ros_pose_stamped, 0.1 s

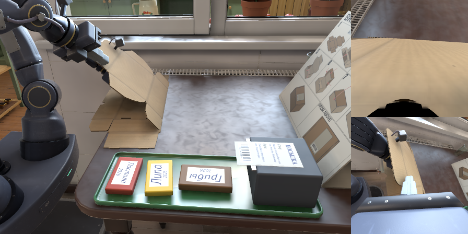R 337 94 173, 35 66 -66, 91 -10 39, 0. L 384 242 18, 73 3 -68, 4 -100 0, 56. Base. Camera 630 -631 410, -12 87 -48, 99 13 -3
right_pose: {position: {x: 0.3368, y: 0.0940, z: 0.1731}, orientation: {x: -0.625, y: -0.663, z: -0.399, w: 0.108}}
right_gripper: {position: 0.0000}
left_pose: {position: {x: 0.3843, y: 0.2421, z: 0.0181}, orientation: {x: -0.916, y: -0.020, z: -0.401, w: 0.009}}
left_gripper: {position: 0.0561}
base: {forward: 0.0000, left: 0.0000, turn_left: 0.000}

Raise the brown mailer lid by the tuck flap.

right_pose: {position: {x: 0.3351, y: 0.0936, z: 0.1717}, orientation: {x: -0.621, y: -0.668, z: -0.397, w: 0.107}}
right_gripper: {position: 0.0002}
left_pose: {position: {x: 0.3826, y: 0.2430, z: 0.0100}, orientation: {x: -0.921, y: -0.022, z: -0.390, w: 0.009}}
base: {forward: -0.0001, left: -0.0001, turn_left: 0.000}
